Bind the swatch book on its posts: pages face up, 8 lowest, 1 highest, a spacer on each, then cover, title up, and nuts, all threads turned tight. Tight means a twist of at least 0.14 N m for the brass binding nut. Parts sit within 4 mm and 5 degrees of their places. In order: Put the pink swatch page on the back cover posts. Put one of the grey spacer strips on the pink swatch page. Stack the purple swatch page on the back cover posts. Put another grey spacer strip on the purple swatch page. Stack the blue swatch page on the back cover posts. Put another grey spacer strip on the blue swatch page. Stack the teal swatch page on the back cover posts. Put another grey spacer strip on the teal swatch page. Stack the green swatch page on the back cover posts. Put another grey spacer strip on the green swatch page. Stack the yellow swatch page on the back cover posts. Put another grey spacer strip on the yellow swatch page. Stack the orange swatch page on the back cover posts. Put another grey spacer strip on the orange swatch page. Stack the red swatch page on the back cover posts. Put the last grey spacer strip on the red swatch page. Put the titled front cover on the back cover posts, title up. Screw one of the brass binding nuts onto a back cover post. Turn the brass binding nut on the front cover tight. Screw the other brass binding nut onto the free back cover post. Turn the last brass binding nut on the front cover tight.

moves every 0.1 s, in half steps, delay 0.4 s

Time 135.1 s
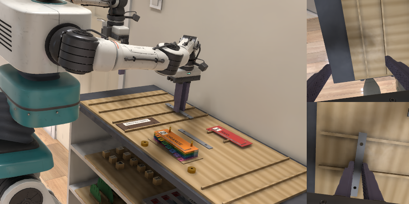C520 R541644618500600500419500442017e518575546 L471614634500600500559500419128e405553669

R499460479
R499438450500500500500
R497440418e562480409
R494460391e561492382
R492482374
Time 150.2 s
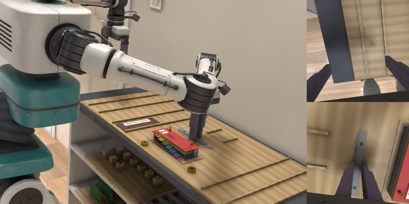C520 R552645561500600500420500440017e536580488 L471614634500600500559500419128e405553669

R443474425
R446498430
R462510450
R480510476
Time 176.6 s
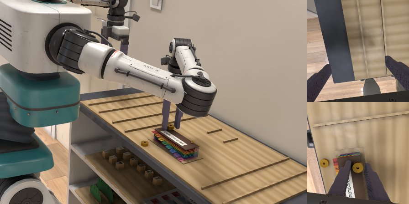C520 R529635553500600500594500535032e535579480 L471614634500600500559500419128e405552669

R500500500500390500500
R500500500500388500500
R500500500500388500500
R500500500500390500500e502488501
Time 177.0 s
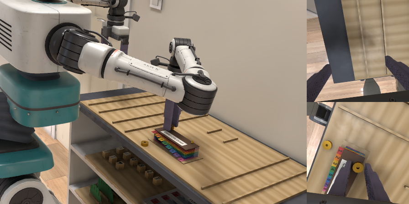C520 R529635553500600500552500585032e535578479 L471614634500600500559500419128e405552669

R500500500500390500500
R500500500500390500500
R500500500500388500500
R500500500500388500500
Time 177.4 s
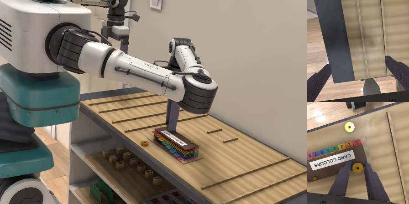C520 R529635553500600500470500595032e535577479 L471614634500600500559500419128e405552669

R500500500500390500500
R500500500500390500500
R500500500500388500500e501490502
R500500500500388500500
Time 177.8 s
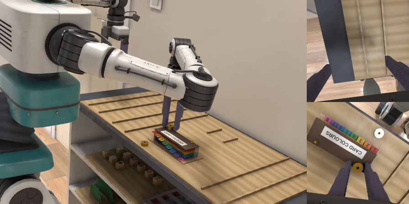C520 R529635553500600500409500541032e535576479 L471614634500600500559500419128e405552669

R500500500500390500500
R500500500501390498500
R500500500501388498500
R500500500500388500500
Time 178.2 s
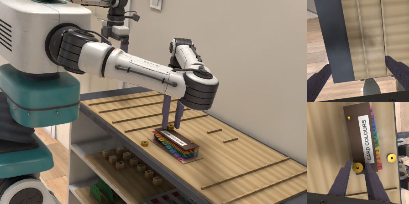C520 R529635553500600500409500459032e535575479 L471614634500600500559500419128e405552669

R502500501500390500500e501488502
R500500500500390500500
R500500500500390500500
R500500500500388500500
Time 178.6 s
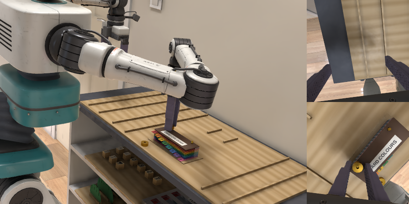C520 R529635553500600500470500405032e535574479 L471614634500600500559500419128e405552669

R500500500500388500500
R498500499500396500500
R500500500500436500500
hold
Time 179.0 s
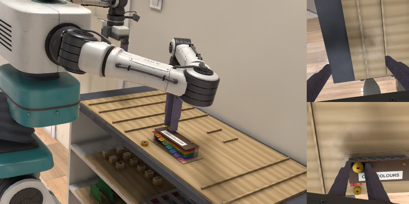C520 R529635553500600500551500414032e535573479 L471614634500600500559500419128e405552669

R500500500
R500500500500500500500
hold
R500500500
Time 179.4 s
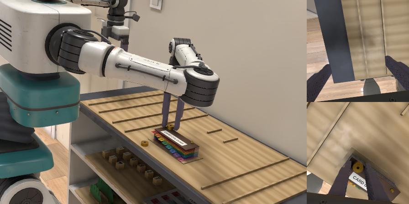C520 R529635553500600500591500459032e535573479 L471614634500600500559500419128e405552669

R500500500500500500488
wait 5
R500500500500508500500
R500500500500548500495
R500500500500590500500e501496498
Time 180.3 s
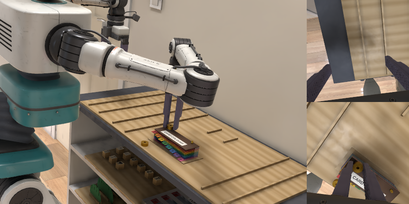C520 R529635553500600500591500459023e535573479 L471614634500600500559500419128e405552669

R500500500500608500500
R500500500500610500500
R500500500500610500500
R500500500500610500500
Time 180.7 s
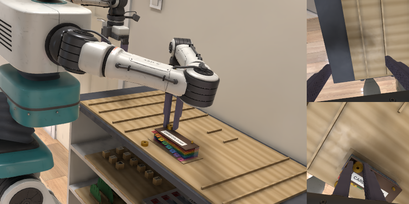C520 R529635553500600500584500445023e535573479 L471614634500600500559500419128e405552669

R500500500500612500500
R500500500500612500500e500500500
R500500500500612500500
R500500500500612500500
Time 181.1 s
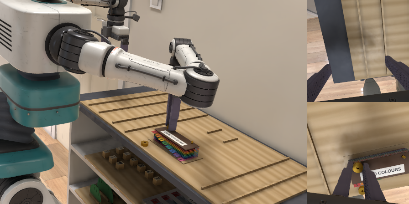C520 R529635553500600500516500401023e535574479 L471614634500600500559500419128e405552669

R500500500500610500500
R500500500500610500500e500500500
R500500500500612500500
R500500500500612500500
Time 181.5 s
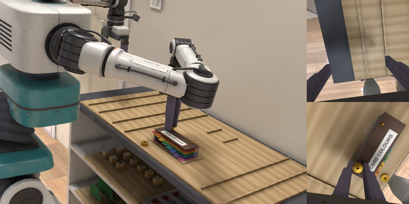C520 R529635553500600500437500423023e535574479 L471614634500600500559500419128e405552669

R500500500500610500500
R500500500500610500500
R500500500500612500500e499500502
R500500500500612500500
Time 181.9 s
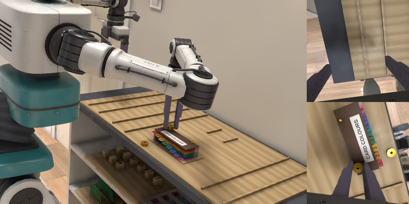C520 R529635553500600500400500496023e535575479 L471614634500600500559500419128e405553669

R500500500500612500500
R500500500500612500500
R500500500500610500500
R500500500500610500500e500502500
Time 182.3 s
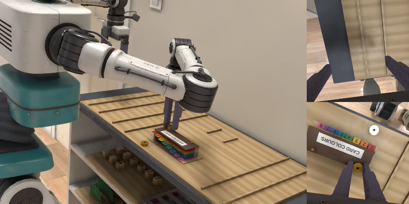C520 R529635553500600500431500572023e535576479 L471614634500600500559500419128e405552669

R500500500500612500500
R500498500500612500500
R500500500500612500500
R500500500500604500500e500500500
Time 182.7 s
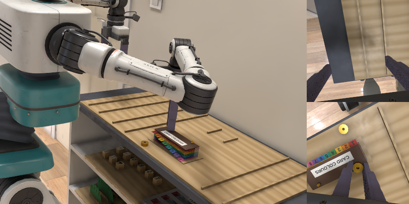C520 R529635553500600500508500600023e535578479 L471614634500600500559500419128e405552669

R500498500500564500500
R500498500500522500500
hold
R500500500
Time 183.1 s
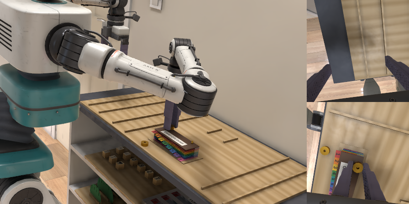C520 R529635553500600500580500560023e535579479 L471614634500600500559500419128e405552669

R500500500500500500510
R500500500500500500509
hold
hold
R500500500500492500500
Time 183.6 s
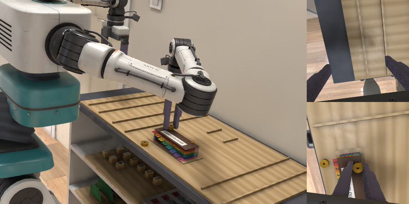C520 R529635553500600500594500534023e535579479 L471614634500600500559500419128e405552669

R500500500500452500500
R500500500500412500500
R500500500500394500500
R500500500500390500500
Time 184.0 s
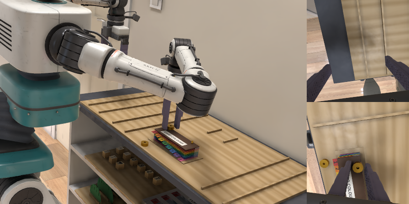C520 R529635553500600500594500535032e535579479 L471614634500600500559500419128e405552669

R500500500500388500500
R500500500500388500500e502488501
R500500500500388500500
R500500500500390500500
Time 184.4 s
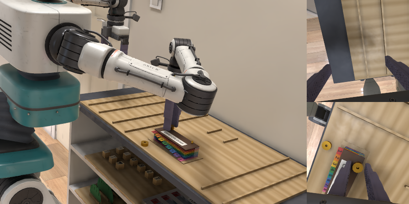C520 R529635554500600500553500585032e535578479 L471614634500600500559500419128e405552669

R498500499500390500500
R500500500500388500500
R500500500500388500500
R500500500498390499500e502490499
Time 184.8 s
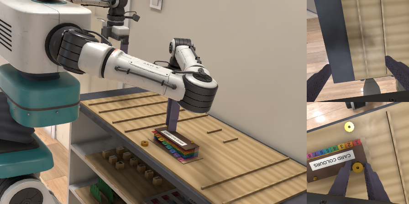C520 R529635554500600500471500596032e535577479 L471614634500600500559500419128e405552669

R500500500498390499500
R500498500500390500500
R501500498500388500500
R500500500500388500500
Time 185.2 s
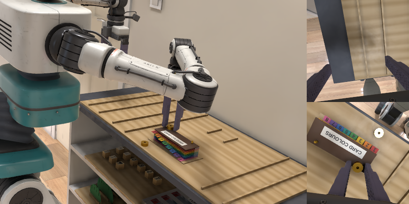C520 R529635554500600500409500542032e535576479 L471614634500600500559500419128e405552669

R500500500500390500500
R500500500500390500500e501492496
R500500500500388500500
R500500500502388501500
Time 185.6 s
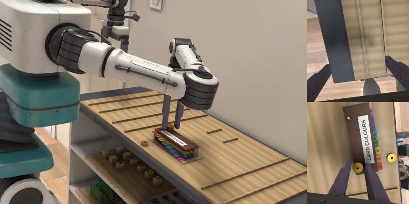C520 R529635553500600500409500460032e535575479 L471614634500600500559500419128e405552669

R500500500502390501500
R500500500500390500500
R500500500500388500500e501490502
R500500500500388500500
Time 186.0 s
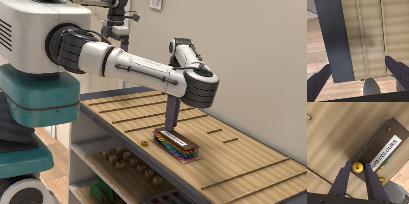C520 R529635553500600500470500405032e535574479 L471614634500600500559500419128e405552669

R500500500500390500500
R500500500500398500500
R500500500500436500500
R500500500500478500500
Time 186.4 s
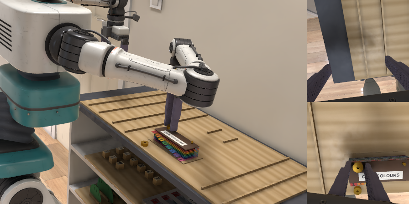C520 R529635553500600500551500414032e535573479 L471614634500600500559500419128e405552669

hold
hold
R500500500500500500488
hold
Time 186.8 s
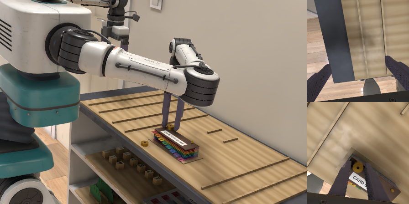C520 R529635553500600500591500458032e536573479 L471614634500600500559500419128e405552669

hold
hold
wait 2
R500500500502526501495
R500500500502570501500
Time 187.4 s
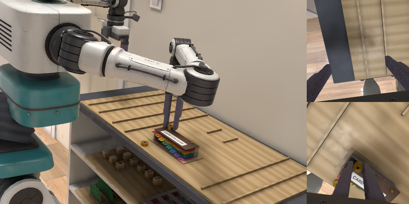C520 R529635553500600500591500458023e536573479 L471614634500600500559500419128e405552669

R500500500500600500500e500498500
R500500500500610500500
R500500500500612500500
R500500500500610500500
R500500500500610500500
